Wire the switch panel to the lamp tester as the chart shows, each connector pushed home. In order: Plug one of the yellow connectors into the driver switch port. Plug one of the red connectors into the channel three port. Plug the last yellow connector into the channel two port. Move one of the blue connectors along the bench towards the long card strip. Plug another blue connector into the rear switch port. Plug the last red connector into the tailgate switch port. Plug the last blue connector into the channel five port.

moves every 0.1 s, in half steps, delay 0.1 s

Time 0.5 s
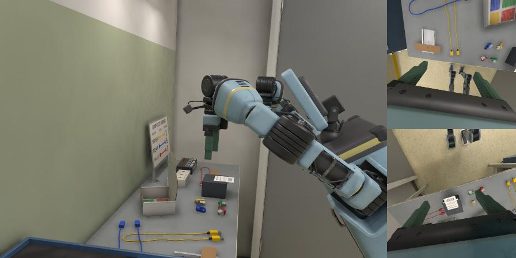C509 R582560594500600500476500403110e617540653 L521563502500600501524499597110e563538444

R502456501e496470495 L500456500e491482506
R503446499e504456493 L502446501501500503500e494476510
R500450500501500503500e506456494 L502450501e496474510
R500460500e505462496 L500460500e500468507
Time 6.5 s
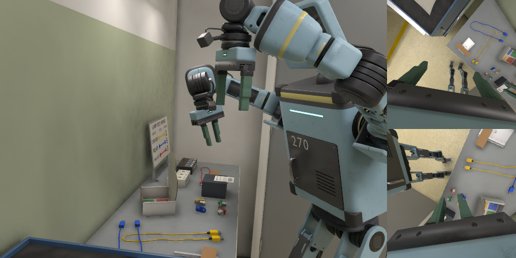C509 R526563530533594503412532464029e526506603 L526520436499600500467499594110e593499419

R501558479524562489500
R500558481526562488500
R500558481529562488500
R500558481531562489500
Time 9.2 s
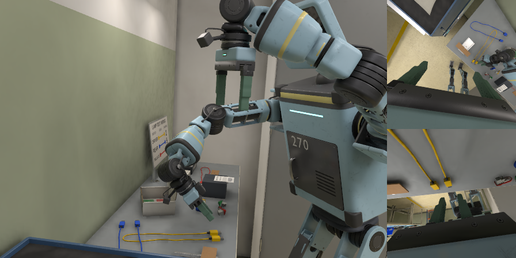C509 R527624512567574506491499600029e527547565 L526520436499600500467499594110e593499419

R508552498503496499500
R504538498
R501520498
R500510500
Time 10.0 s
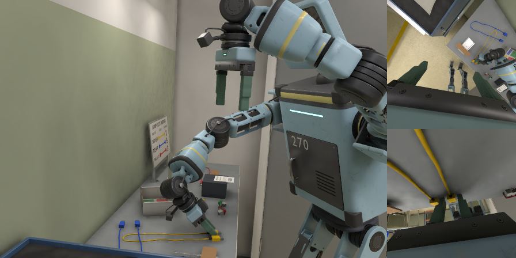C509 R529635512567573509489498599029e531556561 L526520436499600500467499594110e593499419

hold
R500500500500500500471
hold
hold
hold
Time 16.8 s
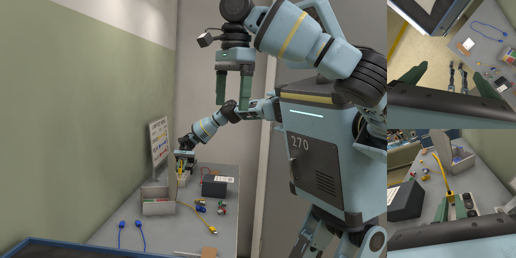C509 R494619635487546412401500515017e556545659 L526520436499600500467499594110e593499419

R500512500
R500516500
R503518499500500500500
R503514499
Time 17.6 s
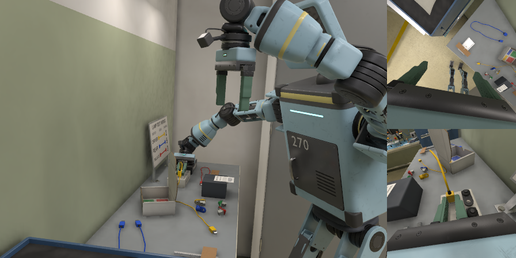C509 R493621635485544412401499516017e555548658 L526520436499600500467499594110e593499419

R501530498507498497500
R501536498
R499538497508500498500
R499540497
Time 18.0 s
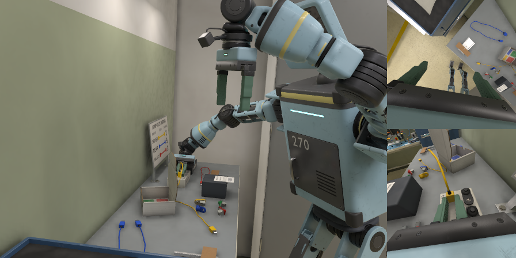C509 R493623635485544411401499516017e553551656 L527520435499600501467499594110e593499419

hold
hold
hold
R498518499508498498500
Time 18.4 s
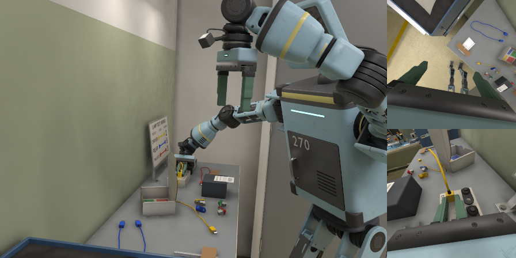C509 R493623635485544411401499516017e553551656 L527520435499600501467499594110e593500419

R500500500506498499500
R498498499
R498496499503500499500
hold
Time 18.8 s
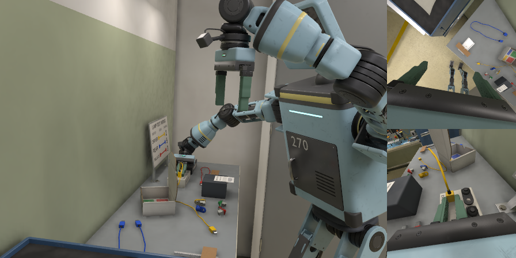C509 R493623635486546412401499515017e554549658 L526520436499600500467499594110e593499419

hold
R500498500498500499511
hold
R502500501500500500500
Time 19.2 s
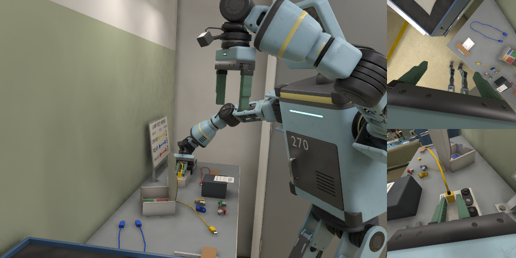C509 R493623635486546412401500515028e554549657 L526520436499600500467499594110e593499419

hold
hold
hold
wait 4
R506488525
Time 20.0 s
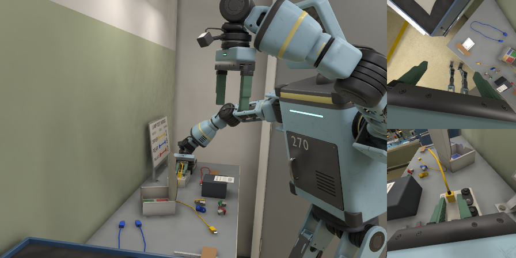C509 R493623635486546412401499515028e555549658 L526520436499600500467499594110e593499419

R510470547500502496500
R514452549498512480500
R514442537499522461500
R512446522499528450500
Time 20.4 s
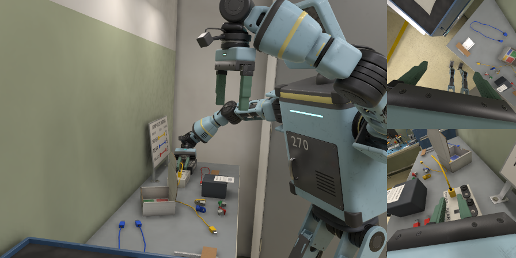C509 R496613644486547413404515523028e560543662 L526520436499600500467499594110e593499419

R510458511498530444500
R508464505498534440500
R510468504500536441500
R511466502499536442500
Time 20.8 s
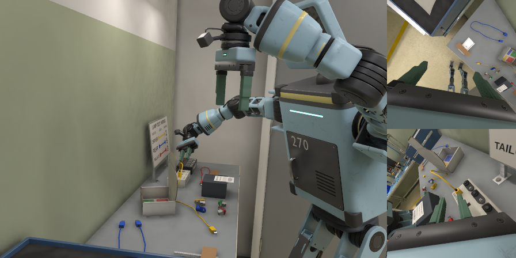C509 R498605646487553416427553544028e568538667 L526520436499600500467499594110e593499419

R513466501499538442500
R516468501499538442500
R518470502498538444500
R522472502498540444500
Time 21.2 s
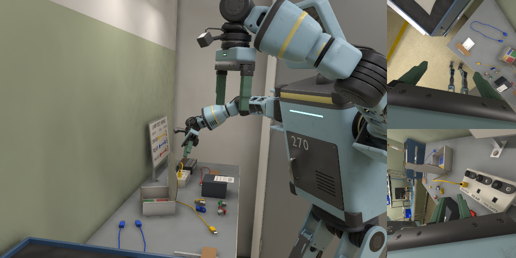C509 R502598647488558419471576559028e576535671 L526520436499600500467499594110e593499419

R528478501498540444500
R533486500499540445500
R535496501499542445500
R537506502499542445500
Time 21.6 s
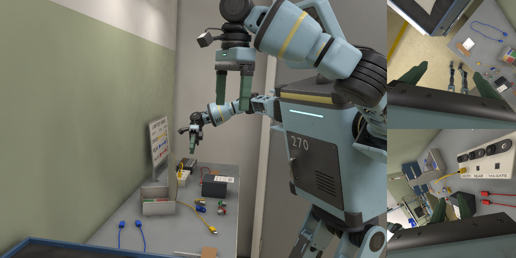C509 R509595647489562423522577559028e585533674 L526520436499600500467499594110e593499419

R535514501498544447500e533494507
R531522500500544448500
R527526503500544448500
R525532502500544448500
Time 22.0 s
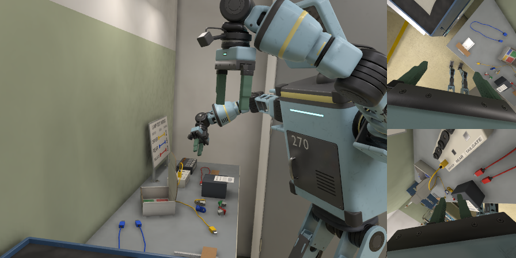C509 R516599647490567426568559544028e591531675 L526520436499600500467499594110e594499419

R522532502502546449500
R519534503501548451500
R518536502501548451500
R515538502502548452500
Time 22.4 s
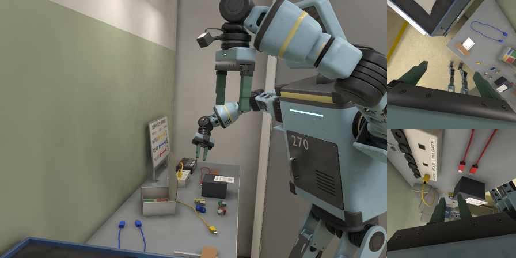C509 R520607648490571430595527514028e591529675 L526520436499600500467499594110e594499419

R513542501502546456500
R511548502502534468500e489508498
R509548501501522479500
R504536500500510488500
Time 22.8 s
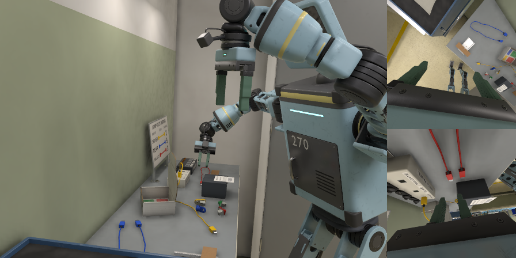C509 R522616648491574433599502488028e588530674 L526520436499600500467499594110e594499419

R502522501
R500510500
R500504500
hold
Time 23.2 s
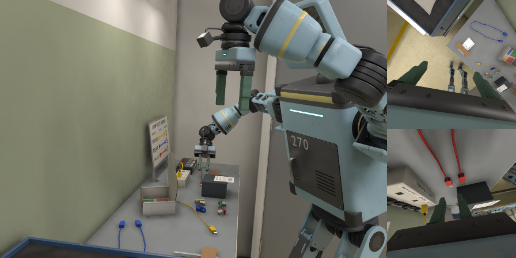C509 R522620648492574434599500487028e586531674 L526520436499600500467499594110e594499419

hold
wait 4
R497522486500496500500
R493546474499490502500
R493558474499488502500
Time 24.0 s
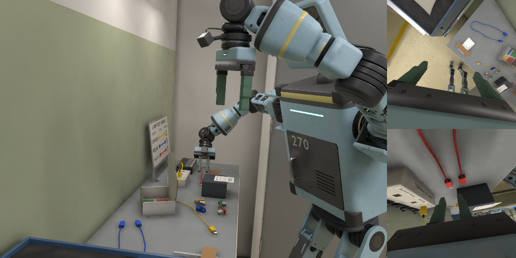C509 R522624645494574433600500491028e582533673 L526520436499600500467499594110e594499419

R496558483502490501500
R500544493502494501500
R501526498
R500514500
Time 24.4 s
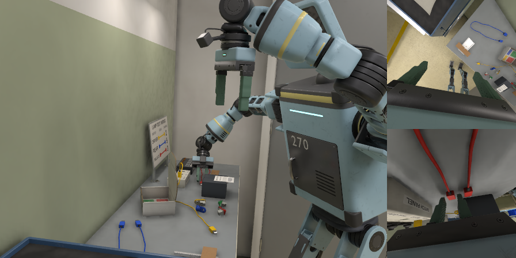C509 R521634643497574433600501496028e575537670 L526520436499600500467499594110e594499419

hold
R500502500
hold
hold
R500500500500500500472
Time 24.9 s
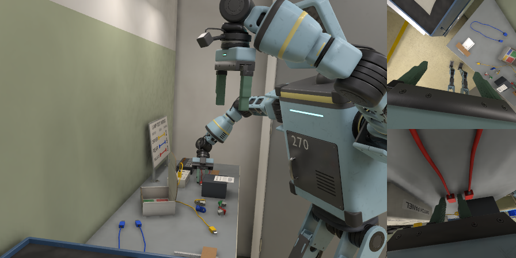C509 R521635643496574433600501496028e574537670 L526520436499600500467499594110e594499419

hold
hold
hold
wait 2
R500470500
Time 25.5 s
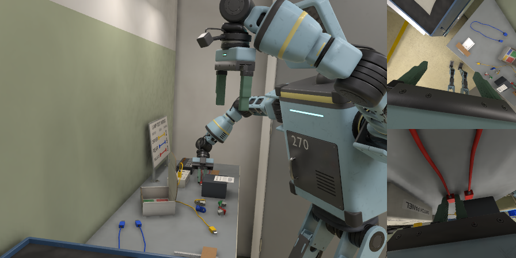C509 R521635643496574433600501496017e574537670 L526520436499600500467499594110e594499419

R498438499
R499410502
R499394502504500498500
R498388506517500496500e564470515
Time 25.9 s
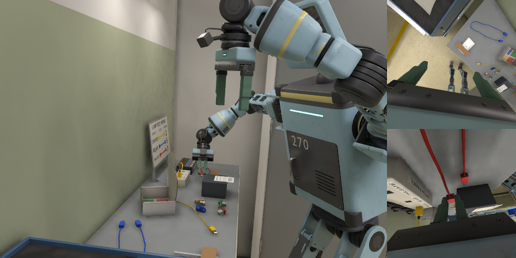C509 R521617643497575434600501495017e585530674 L526520436499600500467499594110e594499419

R498390511531500496500
R495392518542500494500
R494396527550502492500
R488400545553502491500
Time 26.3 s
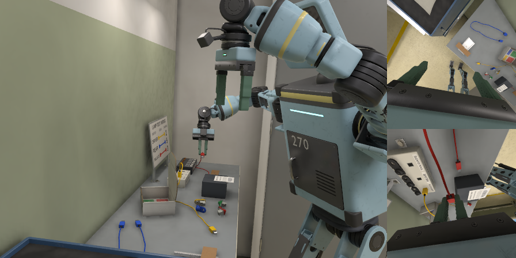C509 R521593647500592460600498495017e595523675 L526520436499600500467499594110e594499419

R480412565553502491500
R472436589555502492500e465500495
R466462609554502494500e461510494
R463484618555502495500e455512493
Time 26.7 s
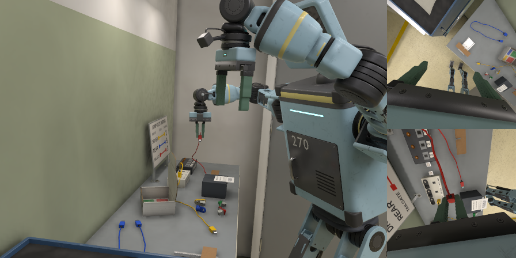C509 R515578666505600500599495491017e589522674 L526520436499600500467499594110e593499419

R462502620555502495500e453516492
R462520620555502495500e452524491
R466540613557500496500
R470564595557500496500
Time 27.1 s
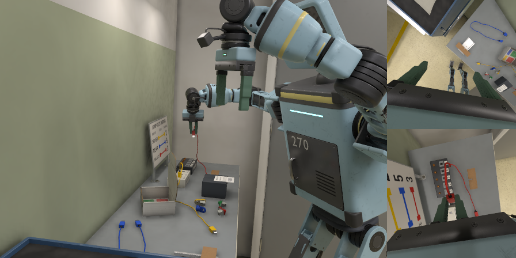C509 R508581692509591540599496486017e580526672 L526520436499600500467499594110e593499419

R476584579554500497500
R483598560549500498500
R489604540542498498500
R495596523527498498500
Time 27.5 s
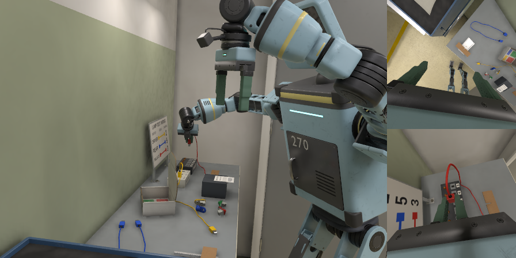C509 R504600705511570570599500484017e570535669 L526520436499600500467499594110e593499419

R498582511
R501554503503498499500
R503532499
R503516499
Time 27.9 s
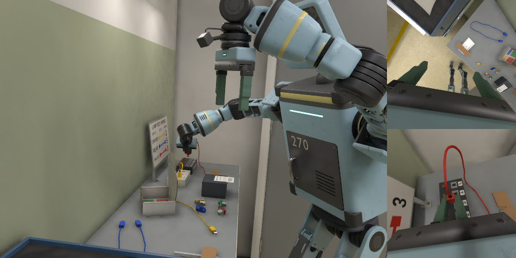C509 R503612707511566574599500485017e566541666 L526520436499600500467499594110e593499419

hold
hold
hold
hold
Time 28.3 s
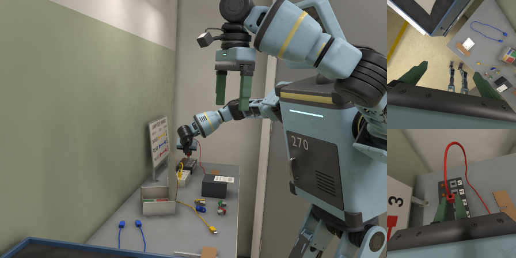C509 R503613707511566574599500485017e566541666 L526520436499600500467499594110e593499419

hold
hold
hold
hold
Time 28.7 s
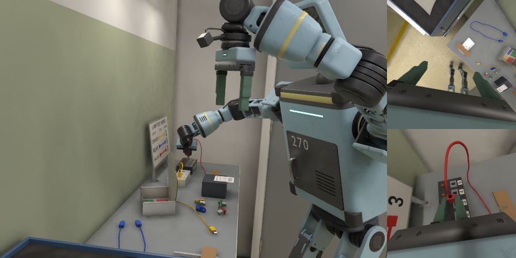C509 R503613707511566574599500485017e566541666 L526520436499600500467499594110e593499419

hold
hold
hold
hold
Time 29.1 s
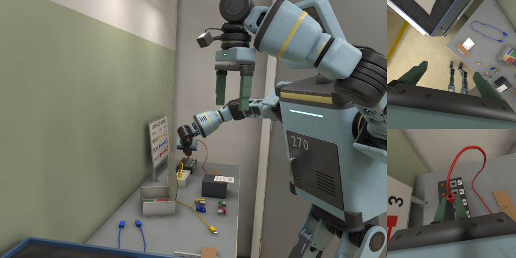C509 R503613707511566574599500485017e566541666 L526520436499600500467499594110e593499419

R503508499500502500500
R508514498500504500500
R508516498
R506516499501502498500
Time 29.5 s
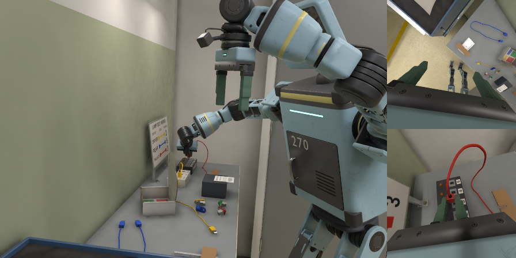C509 R505615706512566574599500484017e566542666 L526520436499600500467499594110e593499419

R506514499
R503510499
R500508500
R500510500
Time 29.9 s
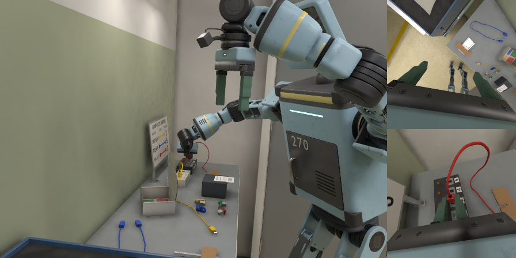C509 R505618706513566574599500483017e565544665 L526520436499600500467499594110e593499419

R500512500
R500514500
R500516500
R500516500
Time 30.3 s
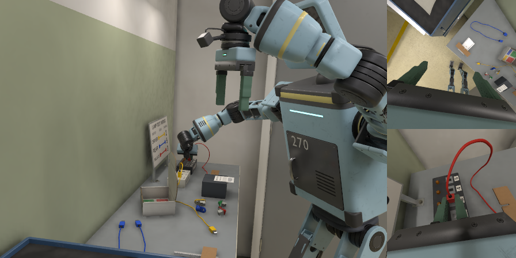C509 R505620706513566574599500483017e564545665 L526520436499600500467499594110e593499419

R500514500
hold
hold
hold
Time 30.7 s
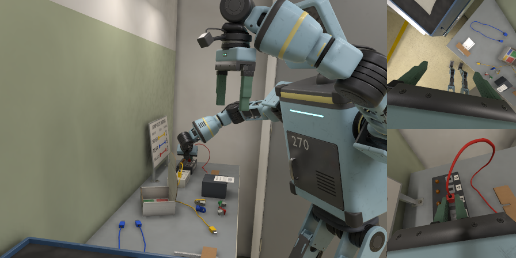C509 R505621706513565575599500483017e564546664 L526520435499600500467499594110e593499419

hold
hold
hold
hold
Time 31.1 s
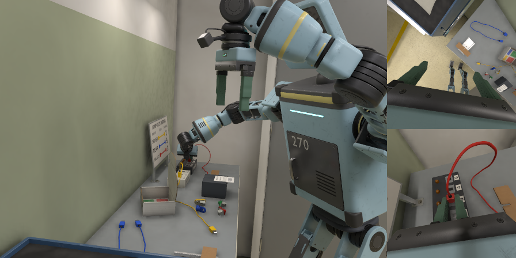C509 R505621706513565575599500483017e564546664 L526520435499600500467499594110e593499419

hold
hold
hold
R500520500497500501500
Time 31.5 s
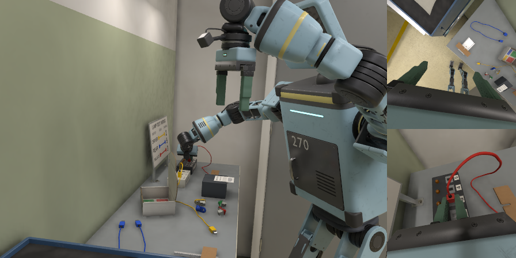C509 R505621706513565575599500483017e564546664 L526520435499600500467499594110e593499419

R499530502494500501500
R499536502
R499536502493500500500
R499538502
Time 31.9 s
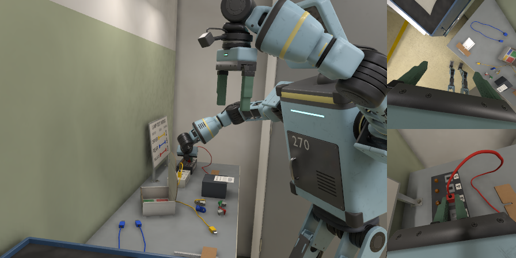C509 R505622706513565575598501482017e563547664 L527520435499600501467499594110e594499419

hold
hold
hold
R497518501494498498500
R498500499496498500500
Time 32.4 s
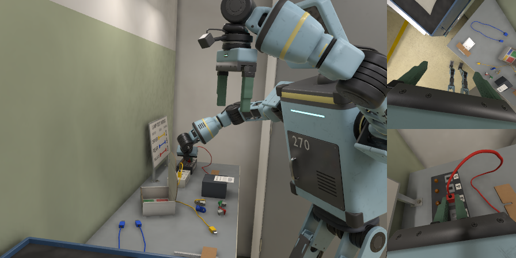C509 R505622706513565575598501482017e563547664 L527520435499600501467499594110e593500419

R498496499497498501500
hold
hold
hold
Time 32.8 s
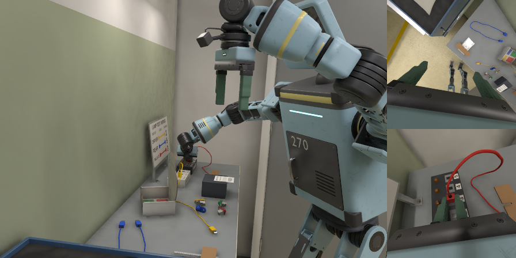C509 R505622706513566574598500483017e564546664 L526520436499600500467499594110e593499419

R498496499500500500511
hold
hold
hold
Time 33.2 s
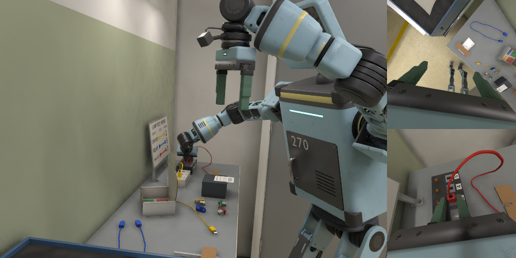C509 R505622706513566574598500483028e564546664 L526520436499600500467499594110e594499419

hold
hold
R497484482
R495462459
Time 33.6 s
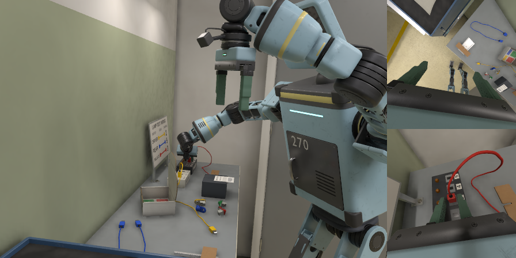C509 R505621705513566574598500483028e564545665 L526520436499600500467499594110e593499419

R495436440497500505500
R497420427492500512500
R499410419483498523500
R501408413472496532500
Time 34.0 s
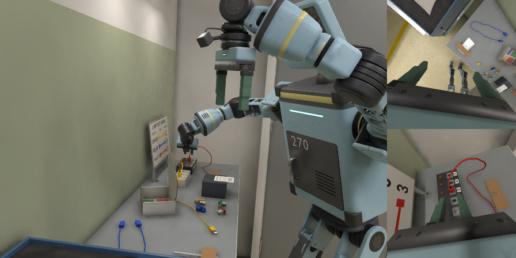C509 R504604690505571570598509484028e570535669 L526520436499600500467499594110e593499419

R502412407465492532500
R505422399461488525500e558454518
R508432391459484512500
R510438383461482499500
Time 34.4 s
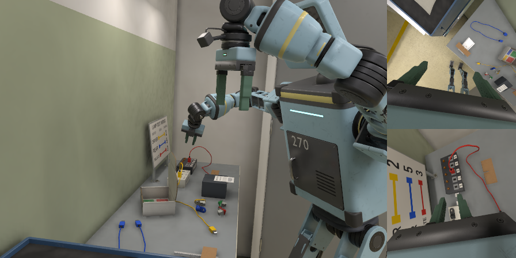C509 R505586668485587548597523488028e582524673 L526520436499600500467499594110e594499419

R512450377463480491500
R512458373463480491500
R515466368461478490500
R518472364460478489500
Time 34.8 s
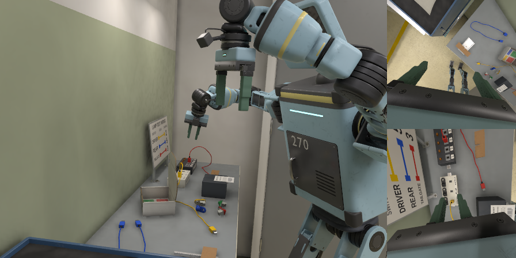C509 R508577641486597520599515498028e580525672 L526520436499600500467499594110e593499419

R516480363460478489500
R517486361459478490500
R518488360459478490500
R519490363457480489500
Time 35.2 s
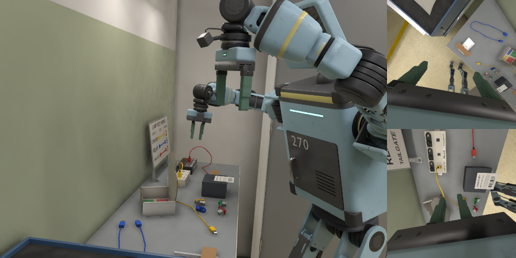C509 R512573611492599489599509511028e572530669 L526520436499600500467499594110e593499419

R520496361457480489500
R521498362459480490500
R521502362459482490500
R519504363459482490500e449532468
